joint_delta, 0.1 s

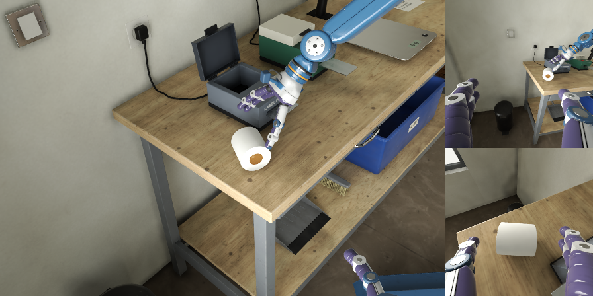R joints 158 2 107 37 -14 33, 654 -195 1015, 62 16 -77, 35 -93 9, 126, tips 0 -75 146, 12 74 146, -12 74 146. L joints 167 59 93 30 -50 -15, 605 323 1128, 57 -80 -18, -82 -57 -4, 126, tips 0 75 145, 12 -74 147, -12 -74 147. Torso joints 630. Camera 701 655 1680, 4 -75 -66, -100 1 -7

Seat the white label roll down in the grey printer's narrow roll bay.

R473491488554508454493t500508500i500491500m500491500 L495497498506498496500
